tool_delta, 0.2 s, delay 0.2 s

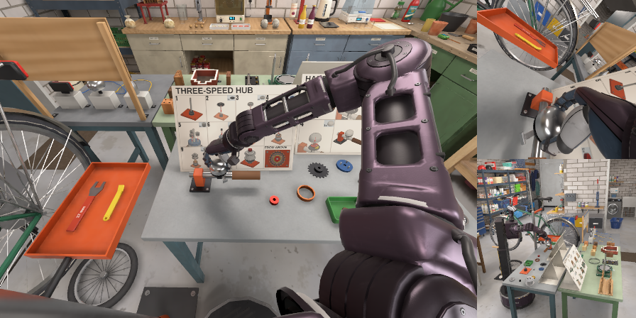R -65 449 386, 1 100 0, -90 1 43, 51, tips 10 7 104, 20 70 105, 4 70 105, -9 36 47, -19 35 42. Base. Head -27 47. Camera 551, 0 73 68, 100 0 0

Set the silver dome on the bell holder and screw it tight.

R500500500500501596485t506521498i499489499m500488498r500499500l500500500 B500500500
